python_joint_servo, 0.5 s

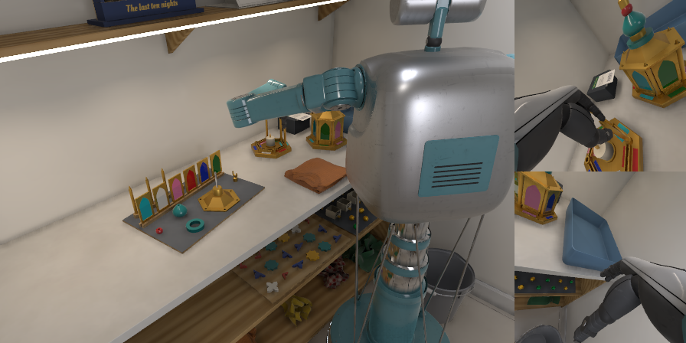R joints 10 25 -5 139 19 -102 23, 399 -253 142, 0 0 -100, 100 0 0, 96, tips 15 -12 123, 21 106 124, 4 106 125. L joints 59 60 -62 97 56 -48 28, 563 316 130, 8 -5 -100, -97 21 -8, 8, tips 15 -30 124, 16 -64 125, 6 -43 74. Torso joints 348. Base. Camera -878 512 733, 87 -4 -50, -8 -100 -6
right.servo_j([0.175, 0.444, -0.093, 2.425, 0.323, -1.773, 0.396])
right.gripper.move(0.096)
right.move_thumb(0.015, -0.012, 0.123)
right.move_index(0.021, 0.106, 0.124)
right.move_middle(0.004, 0.106, 0.125)
left.servo_j([1.035, 1.050, -1.091, 1.689, 0.980, -0.840, 0.482])
left.gripper.move(0.008)
left.move_thumb(0.015, -0.030, 0.124)
left.move_index(0.016, -0.064, 0.125)
left.move_middle(0.006, -0.043, 0.074)
torso.move(0.348)
base.move(0.000, 0.000, 0.000)

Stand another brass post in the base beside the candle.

right.servo_j([0.172, 0.443, -0.094, 2.423, 0.321, -1.769, 0.396])
left.servo_j([1.113, 1.171, -1.062, 1.791, 1.077, -0.938, 0.500])
left.gripper.move(0.009)
torso.move(0.349)
